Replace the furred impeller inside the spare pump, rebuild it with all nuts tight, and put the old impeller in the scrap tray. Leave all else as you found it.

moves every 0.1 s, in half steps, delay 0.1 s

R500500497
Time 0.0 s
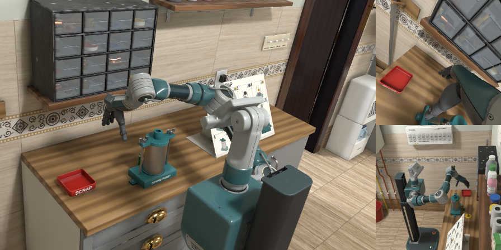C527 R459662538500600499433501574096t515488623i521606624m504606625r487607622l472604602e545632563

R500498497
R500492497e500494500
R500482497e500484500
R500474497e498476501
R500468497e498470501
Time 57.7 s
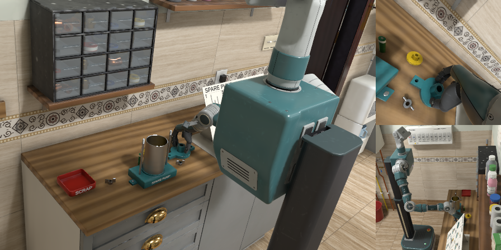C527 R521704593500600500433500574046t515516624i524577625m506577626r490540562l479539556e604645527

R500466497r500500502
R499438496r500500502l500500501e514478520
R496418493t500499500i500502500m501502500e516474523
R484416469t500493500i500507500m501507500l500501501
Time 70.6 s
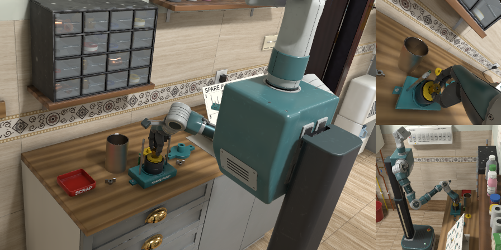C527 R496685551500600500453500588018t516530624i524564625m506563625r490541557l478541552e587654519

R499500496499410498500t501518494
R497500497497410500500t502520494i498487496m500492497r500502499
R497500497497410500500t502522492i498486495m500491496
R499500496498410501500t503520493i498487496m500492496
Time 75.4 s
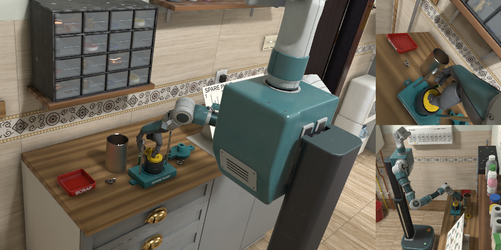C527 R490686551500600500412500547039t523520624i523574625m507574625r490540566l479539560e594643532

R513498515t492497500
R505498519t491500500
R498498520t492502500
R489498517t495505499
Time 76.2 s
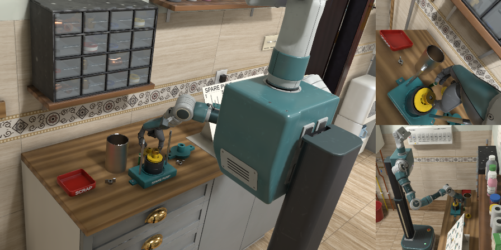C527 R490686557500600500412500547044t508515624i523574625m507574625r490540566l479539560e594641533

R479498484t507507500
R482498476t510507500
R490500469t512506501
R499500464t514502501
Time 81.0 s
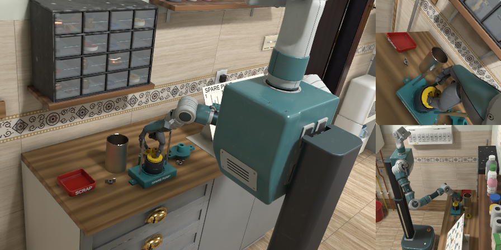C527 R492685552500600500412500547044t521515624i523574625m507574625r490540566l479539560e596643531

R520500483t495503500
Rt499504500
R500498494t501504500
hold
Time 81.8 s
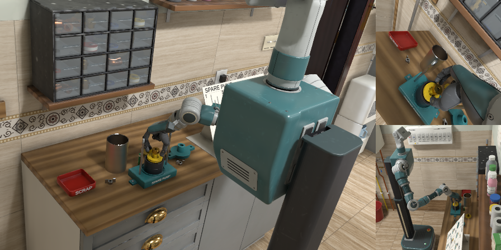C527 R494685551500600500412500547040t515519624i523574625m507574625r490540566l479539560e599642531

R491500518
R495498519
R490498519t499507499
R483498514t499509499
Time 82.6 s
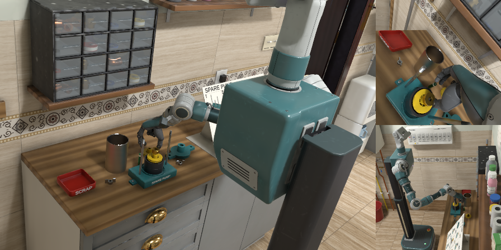C527 R489685558500600500412500547040t509519624i523574625m507574625r490540566l479539560e593642533

R484498477t509506500
R491500471t509502501
R501502470t509497501
R514502473t507493501
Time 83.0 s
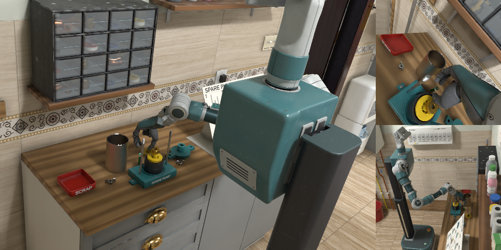C527 R485685555500600500411500546028t515530623i523574625m507574625r490540566l479539560e590642533

R520504478t504490502
R524504485t501487502
R526504494t498486502
R527502504t495488501
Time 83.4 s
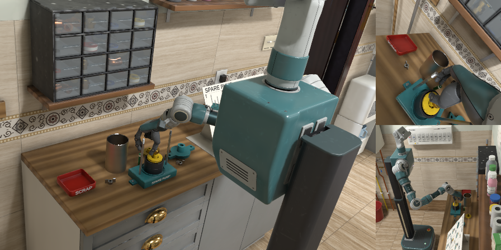C527 R488685551500600500412500547035t523524624i523574625m507574625r490540566l479539560e592643532

R523500509t493491500
R516500516t491494500
R507498518t491499499
R499498517t495502499
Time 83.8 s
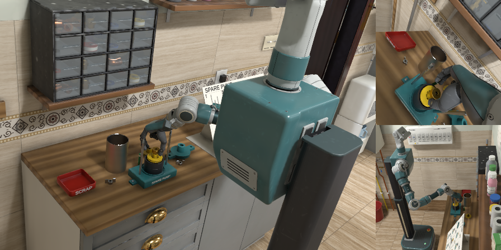C527 R493685553500600500412500547046t516512625i523574625m507574625r490540566l479539560e597642532

R490498513t497504500
R485500510t499504500
R480498507t500505500
R477498501t502507500
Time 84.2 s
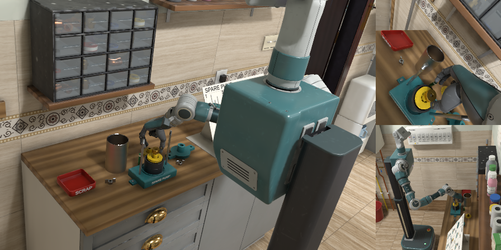C527 R491685557500600500412500547046t510513624i523574625m507574625r490540566l479539560e595641533

R476498494t504508500
R479498484t506508500
R482498479t509508500
R488500471t512507500
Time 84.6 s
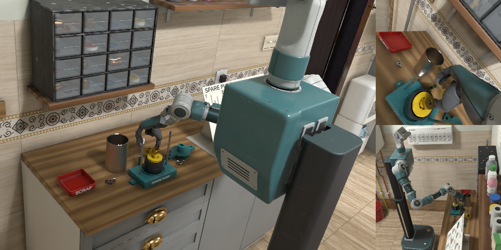C527 R487685557500600500412500547040t506519624i523574625m507574625r490540566l479539560e591641533

R496500467t513503501
R507502465t514497501
R518504472t511491502
R526506484t506489502
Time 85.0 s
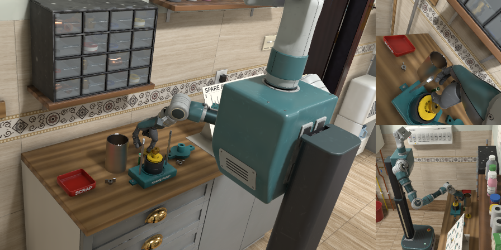C527 R486684552500600500411500546030t520529623i523574625m507574625r490540566l479539560e590642533

R526504494t500489501
R523500502t497493501
R519500507t495495500
R513500513t493498500
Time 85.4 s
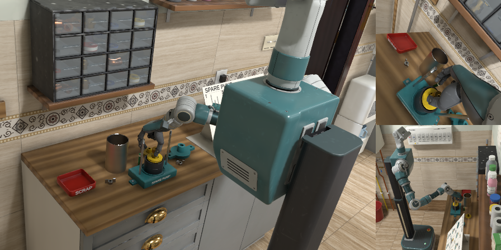C527 R491685552500600500412500547043t523516625i523574625m507574625r490540566l479539560e595642532

R507500515t493501500
R500498516t494503500
R493498516t495505499
R485498513t497506499
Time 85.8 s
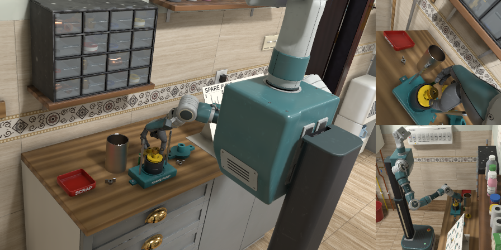C527 R493685555500600500412500547046t514513625i523574625m507574625r490540566l479539560e596641533

R480498507t500507499
R477498498t502505500
R478498492t504505500
R479498484t506504500
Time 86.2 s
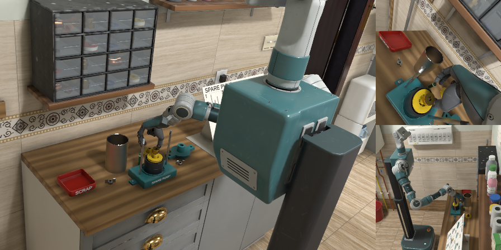C527 R489685558500600500412500547040t509519624i523574625m507574625r490540566l479539560e593641533

R482500479t508502501
R492502475t508498501
R502502472t508496501
R511506473t507494501
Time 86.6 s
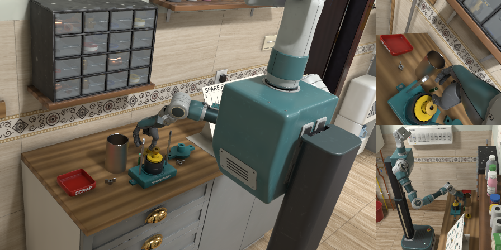C527 R485684555500600500411500547032t513527623i523574625m507574625r490540566l479539560e590642533

R515504472t506490502
R517496465t505487502
R517484465500504500500t501487501
R534472487501522502500t497495500
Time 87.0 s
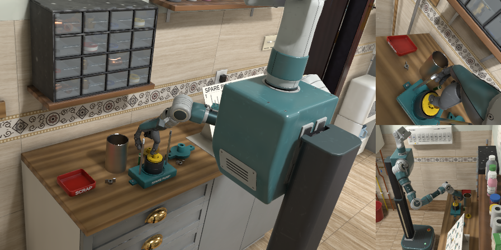C527 R488683550500600500412500547040t520519625i523574625m507574625r490540566l479539560e592643532

R553472510500542500500t496501500
R545484517500554500500t496503500
R519498505500556500500t497504500i500498500m500499500e486520480
R502512496500558500500t499504499e465528474
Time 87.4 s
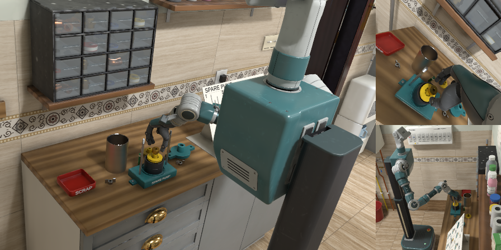C527 R496679551499600500428499570041t516518625i523574625m507574625r490540566l479539560e597644529

R496520495502558499500t500509498i500495499m500496499r500500498l500500498
R499520496502558499500t500501500i500499500m499500500r499500500l500499500
R499514496500552500500t500505500i500497500m500498500r500500499l500500499
R502508496500534500500t500498501i500500501r500500501l500500501
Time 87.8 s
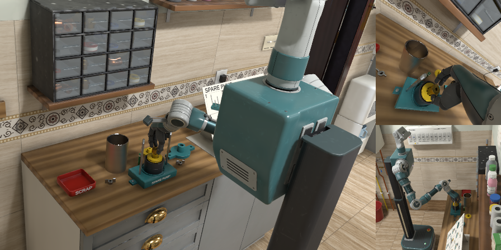C527 R496682551500600500461500592033t515524624i523571625m506572625r490540565l479539559e589650524

Rt500504500i500498500m500498500
Rt500501500i500498500
Rt500504500i500494500m500496501
Rt500504500
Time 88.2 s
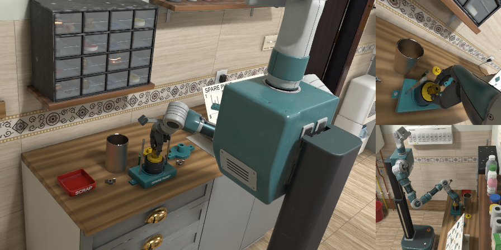C527 R496683551500600500470500596028t515526624i523568625m506570625r490540566l478539559e586652521

Ri500494500m500495500
Rt500499500i500499500m500494500
Rm500494500
Rt500499500i500499499m500495500
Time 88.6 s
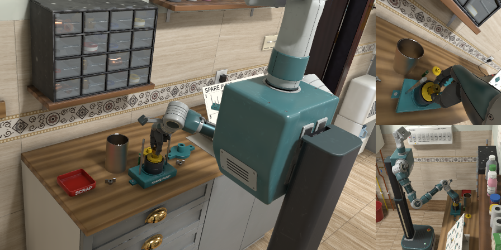C527 R496683551500600500470500595022t515527624i524565626m506563626r490540566l478539559e586652521

Rt500502500i500497499m500499499
Rt500507499i500494499m500497498r500500499l501500499
R499498496500498500500t501510498i499493499m500496498r500500497l501500497
R499498496500476500500t501511497i499493498m500494498
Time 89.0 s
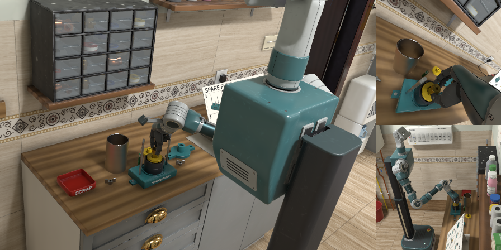C527 R496683551500600500470500595019t515528624i524564626m506562625r490540565l479539559e586652521

R500500497500450500500t501511497i499493498r500500497l501500497
R500500497500428500500r500500497l501500498
R500500497500420500500t502511497i499492498l500500498e557454546
R499498498500420500500t502513496i498491497m499493497r500500497l500500498
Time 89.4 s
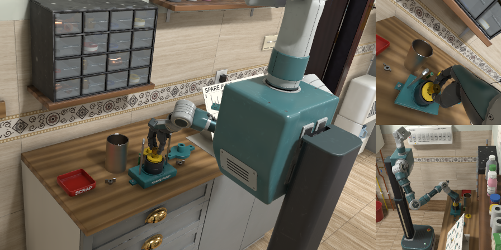C527 R496683551500600500438500579018t514529624i524563626m507561625r490540561l479539555e592649525

R500498497500428500500t503515496m499492497l500500498
R500498497500454500500i498490497r500501497l500501498
R500498497500480500500l500501498
hold
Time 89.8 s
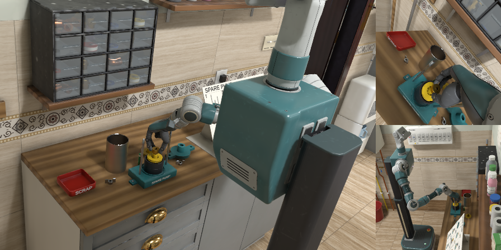C527 R496683551500600500412500548018t515529624i524563626m506561625r491540558l479540553e600641532

Rt502510497i499493498m500496498r499501499l500501499
Rt502511497i499492498m500495498l500501499
R500496497m500496498r500501499
R499494496t501511497r500501499l500501499
R499492496i499492497m500495498
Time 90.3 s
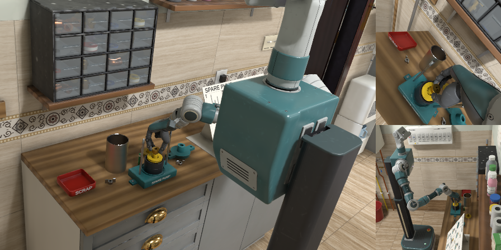C527 R496683551500600500412500547018t515529624i524563626m506561625r490542557l478541551e600640533

R499490496r500502499
R500492497
R500494497t502511497
hold
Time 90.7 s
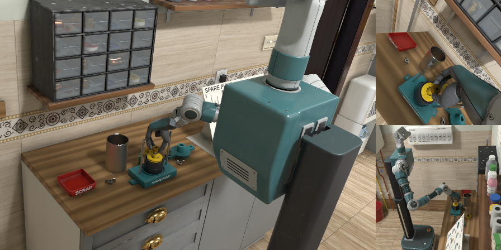C527 R496682551500600500412500547018t515529624i524563625m506561625r490543556l478542551e600640533

hold
hold
R500480497
R505462493500502500500
R521456475500512500500t502512497
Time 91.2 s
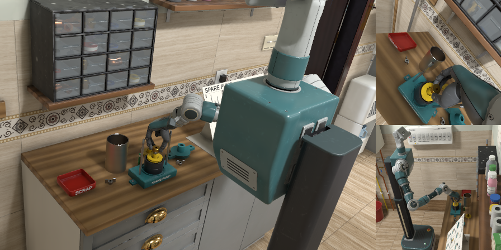C527 R496681551500600500412500547018t515529624i524563625m506561625r490543556l478542551e600640533

R540468454500524500500t502511497
R555484435500532500500t503512497
R561498433500536500500t503514496i498492498
R564518446500536500500t502516495i498491497m499494497
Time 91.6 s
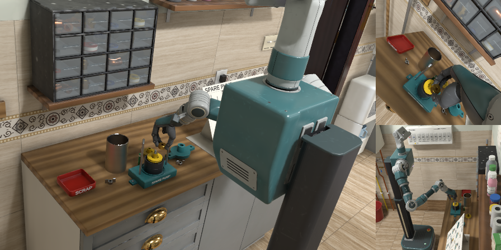C527 R502674544500600500419500559018t515529624i524563625m506561625r490543556l478542551e605640531

R562536471500530500500i498490497
R560562510499518498500e560490481
R553578542e560476491
R549588561e554474496
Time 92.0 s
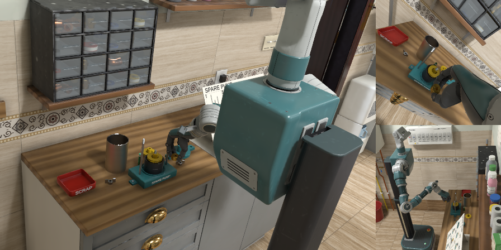C527 R515681538499600500432500574017t516529624i523563625m506560624r490543556l478542551e615643525

R543588563e540480495
R541584562e530484496
R538578557e520490496
R526566541e509500495
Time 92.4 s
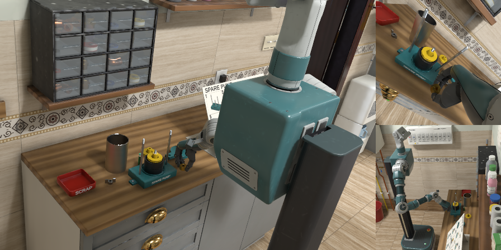C527 R524699551500600499433501574017t516529624i523563625m506560624r490543556l478542551e623639524

R514552520e499508493
R503528503e498506494
R500510497t501514496m500496499
Rt500512496i499491497m500497499
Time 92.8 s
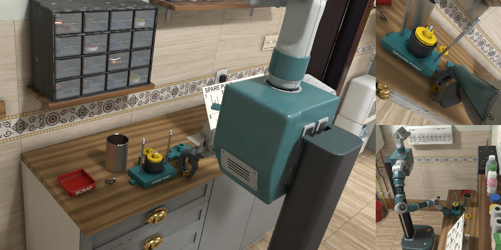C527 R528710556500600499433501574017t516529624i523563625m506560624r490543556l478542551e624639523

Rt500511497i499492497
Ri499492498
hold
Rt501508498i499494498m500498499
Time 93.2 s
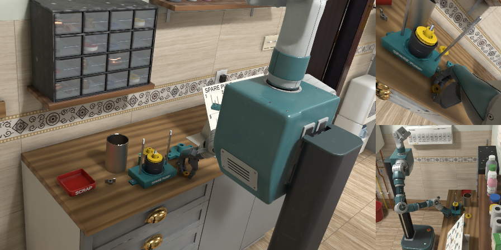C527 R528710556500600499433500574018t514529624i524563625m506561625r490543556l478542551e623639523

Rt500503499i500498499m500499499
Rt500499500i500501500m500501500
Rt500499500i500501500m500501500
Rt500498500i500502500m500502500
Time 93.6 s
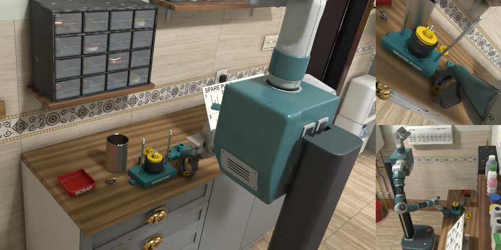C527 R528710556500600500433500574020t514528624i524564625m506561625r490543556l478542551e623639523

Rt500498500i500502500m500503500
Rt500495500i500506500m500507500r500499501l500499501
R500500497t501493500i500508500m500511500r500499502
Ri500507500r500498506l501498505
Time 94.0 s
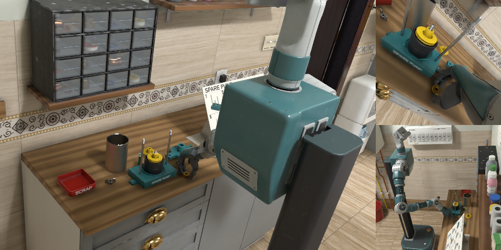C527 R528710556500600500433500574026t514525624i524567625m506565625r490543556l478542551e623639523

Rr500499504l501499504
Rr500498506l501499506
Rr500499505l500499504
R500496497l500499504
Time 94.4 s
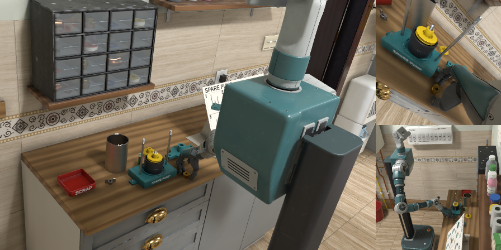C527 R528710556500600500433500574040t515519624i524574625m506574625r490541562l479540556e624639523

R500480497
R500460497m501500500r500500501
R499430498
R500406497
